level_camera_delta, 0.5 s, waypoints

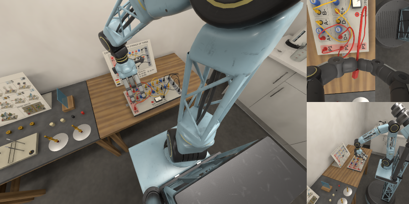R -120 512 474, 15 99 2, 35 -3 -94, 0, tips 0 -12 159, 30 126 155, 0 7 161, -30 125 157. Base. Camera 789, 0 83 56, 100 0 0

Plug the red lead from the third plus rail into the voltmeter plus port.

R610560470513478469500t500509495m500486491r500503497 B500500500
